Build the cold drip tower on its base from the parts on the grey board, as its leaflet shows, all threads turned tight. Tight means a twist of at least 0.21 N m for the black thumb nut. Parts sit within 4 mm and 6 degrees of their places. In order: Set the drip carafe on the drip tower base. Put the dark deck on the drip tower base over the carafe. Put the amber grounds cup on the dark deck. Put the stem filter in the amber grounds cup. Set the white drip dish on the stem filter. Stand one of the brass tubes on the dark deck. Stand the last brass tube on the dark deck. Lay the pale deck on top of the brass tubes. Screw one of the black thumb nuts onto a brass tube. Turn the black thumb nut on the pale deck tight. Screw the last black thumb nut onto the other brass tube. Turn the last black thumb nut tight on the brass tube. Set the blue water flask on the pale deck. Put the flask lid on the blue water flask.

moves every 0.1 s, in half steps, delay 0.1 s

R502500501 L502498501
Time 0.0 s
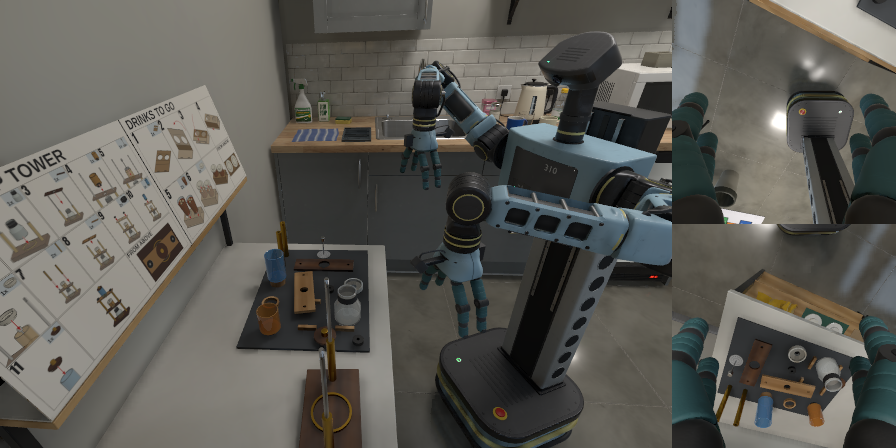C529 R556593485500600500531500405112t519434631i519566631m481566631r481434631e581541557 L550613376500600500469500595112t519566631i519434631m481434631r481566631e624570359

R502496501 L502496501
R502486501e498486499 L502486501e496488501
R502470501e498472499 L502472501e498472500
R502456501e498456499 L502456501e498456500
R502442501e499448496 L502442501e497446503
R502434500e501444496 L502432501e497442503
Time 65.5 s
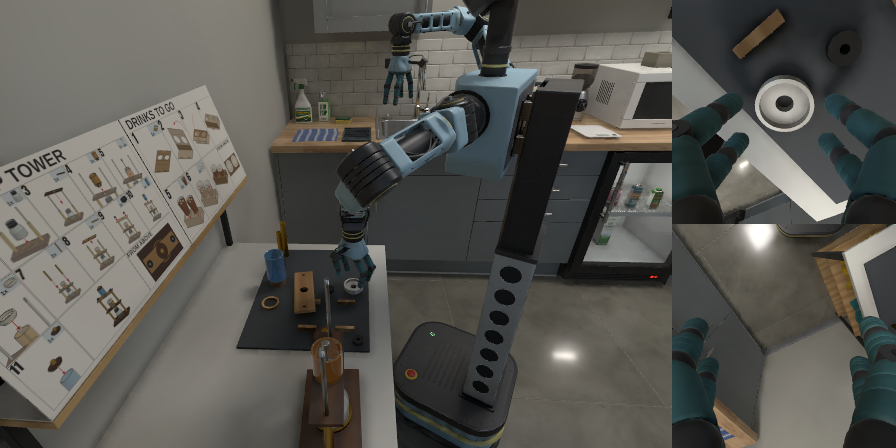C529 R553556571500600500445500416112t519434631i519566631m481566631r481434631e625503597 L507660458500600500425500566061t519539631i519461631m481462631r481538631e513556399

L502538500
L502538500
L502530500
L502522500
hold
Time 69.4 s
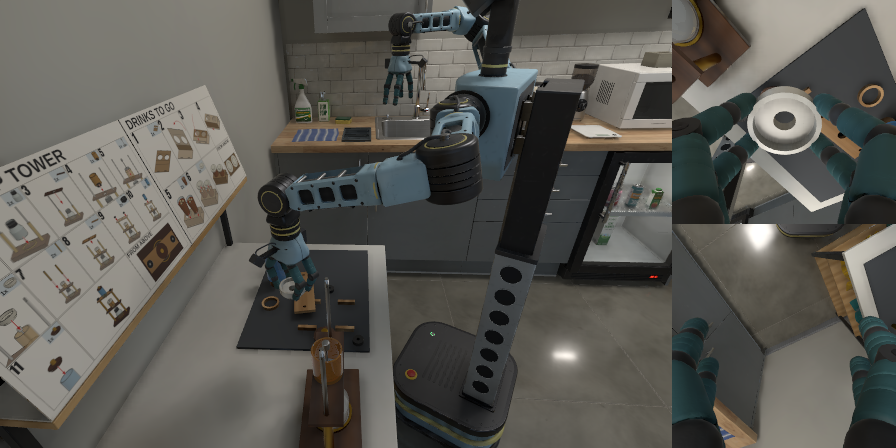C529 R553556571500600500445500416112t519434631i519566631m481566631r481434631e625503597 L470619400500600500425500566042t519529631i519471631m481472631r481529631e542547380

L492442391
L526454389
L560468393
L585482401
L598494410e587496485
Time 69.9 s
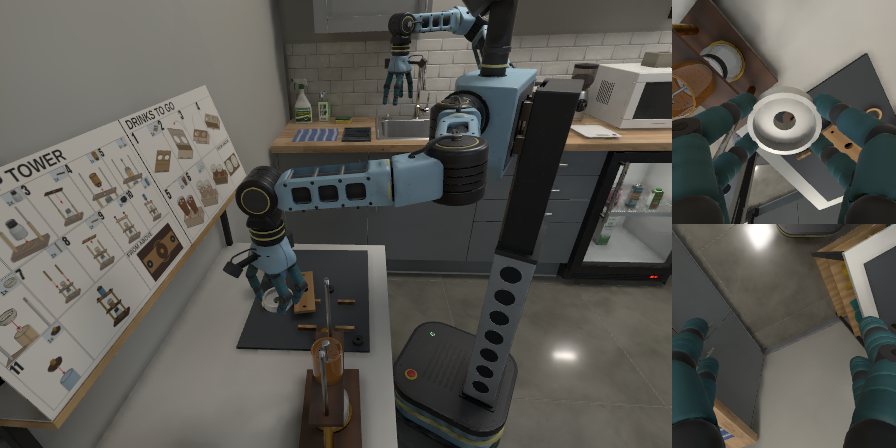C529 R553556571500600500445500416112t519434631i519566631m481566631r481434631e625503597 L469608377500600500425500566042t519529631i519471631m481472631r481529631e546547379

L601500418e590500490
L590510429e573502495
L569520446e551502498
L543520467e529506499
L523514484e515500501
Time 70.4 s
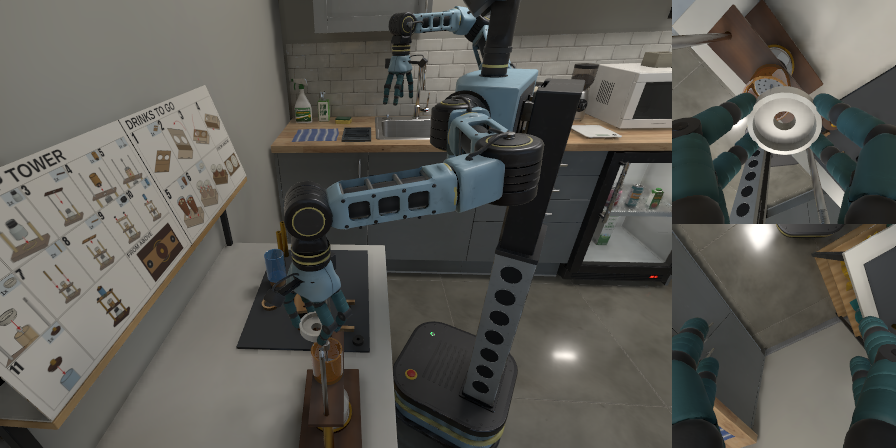C529 R553556571500600500445500416112t519434631i519566631m481566631r481434631e625503597 L488609361499600500425500566042t519529631i519471631m481472631r481529631e563546377

Le502500500
hold
hold
hold
hold
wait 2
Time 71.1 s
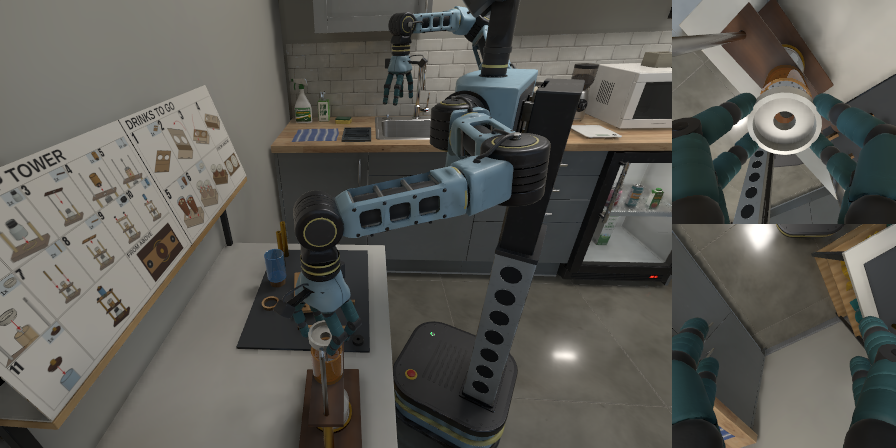C529 R553556571500600500445500416112t519434631i519566631m481566631r481434631e625503597 L491611358500600500425500566042t519529631i519471631m481472631r481529631e565546377

hold
L504496501
hold
hold
L502498501
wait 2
L503502503
L503506503
L503510503
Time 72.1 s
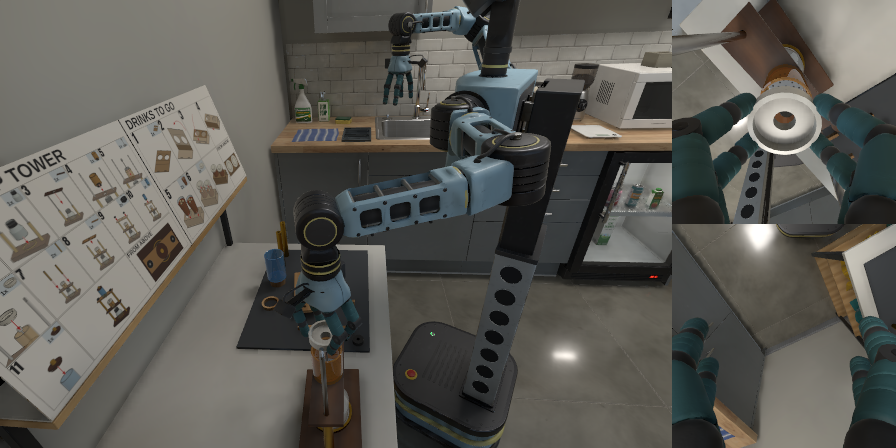C529 R553556571500600500445500416112t519434631i519566631m481566631r481434631e625503597 L491611359500600500425500566042t519529631i519471631m481472631r481529631e565546377

L502510501
L502512501
L502512501
L502512501
L502510501
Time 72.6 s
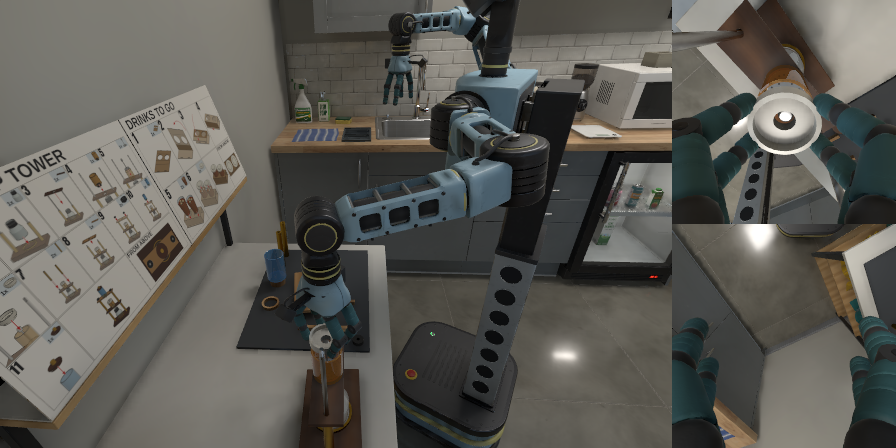C529 R553556571500600500445500416112t519434631i519566631m481566631r481434631e625503597 L491613359500600500425500566042t519529631i519471631m481472631r481529631e565547377

L502510501
L502510500
L502512500
L502512500
L504512501
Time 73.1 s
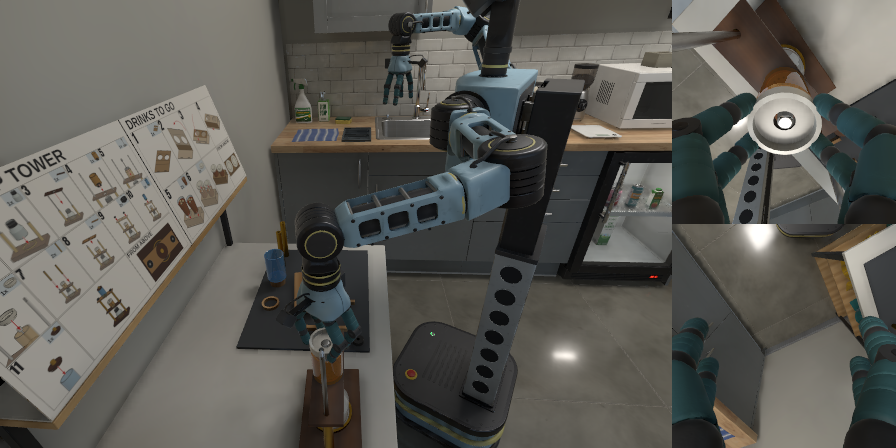C529 R553556571500600500445500416112t519434631i519566631m481566631r481434631e625503597 L491616359500600500425500566042t519529631i519471631m481472631r481529631e564547377

L504510501
L502510501
L502510501
Lt500493499i501513497m501512497r501486496
L502498501
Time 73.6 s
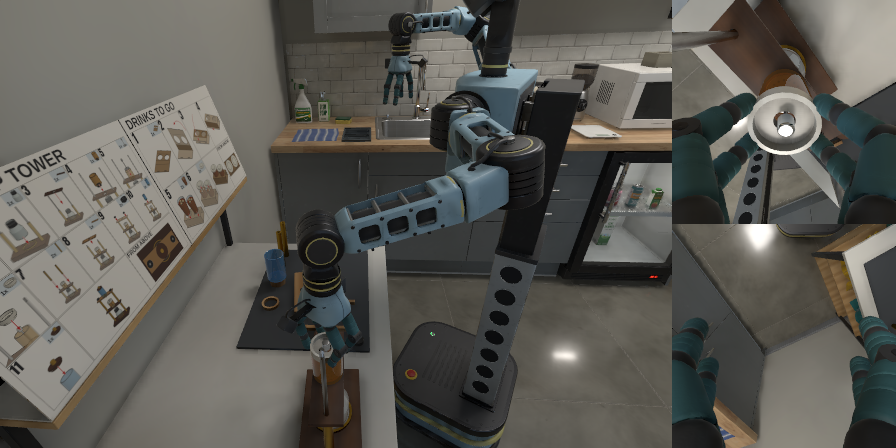C529 R553556571500600500445500416112t519434631i519566631m481566631r481434631e625503597 L491619359500600500425500566042t519529631i519471631m481472631r481529631e564547377

hold
hold
hold
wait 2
Lt499494499i501511497m501510497r501489497
Lt500498500i500505499m500504499r500495499
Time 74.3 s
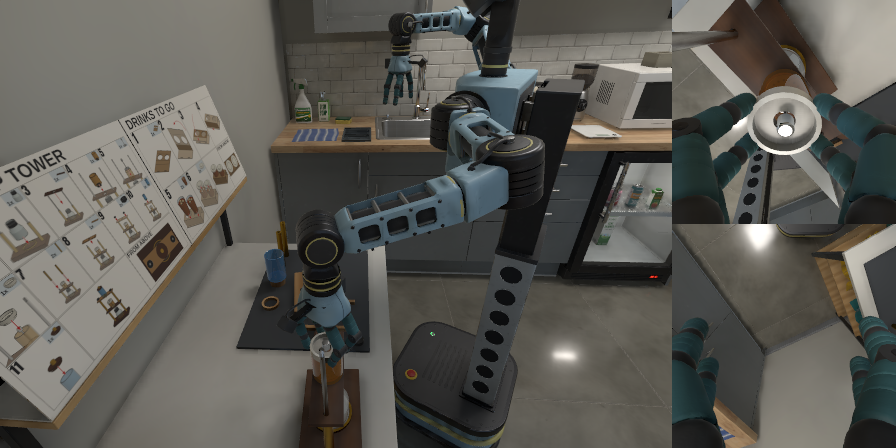C529 R553556571500600500445500416112t519434631i519566631m481566631r481434631e625503597 L491619359500600500425500566043t519530631i519471631m481471631r481529631e564547377

Lt500501500i500499500m500499500r500501500
Lt500503500i500497500m500497500r500503500
Lt500505500i500495500m500496500r500505500
Lt500508500i500492500m500491500r500508500
Lt500506500
Lt500503500m500495500r500504500
Li500498500
hold
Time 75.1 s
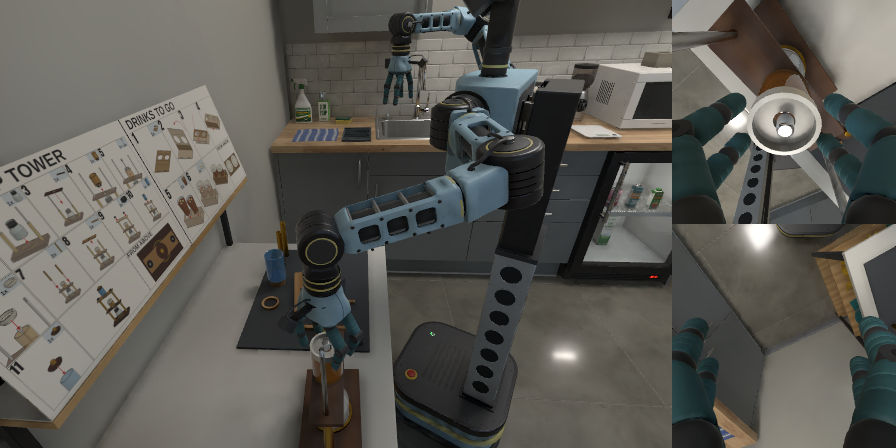C529 R553556571500600500445500416112t519434631i519566631m481566631r481434631e625503597 L491619359500600500425500566059t519538631i519462631m481463631r481537631e564547377

L502496500
L500478502
L498452507
L479432526
L458424547500498500500
L433438570500496500500e447492503
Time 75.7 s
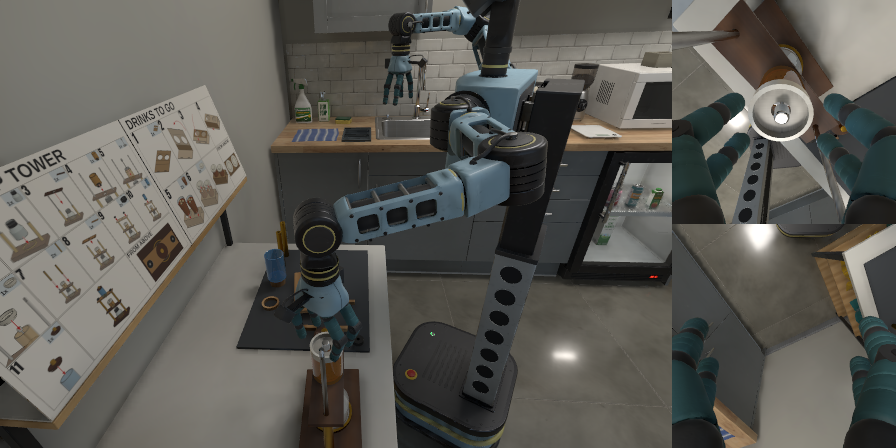C529 R553556570500600500445500416112t519434631i519566631m481566631r481434631e625503597 L490613360500600500425500566059t519538631i519462631m481463631r481537631e564546377

L416458584e427504505
L407476593500496500500
L406486597500494500500
L412492604
L422498610500494502500
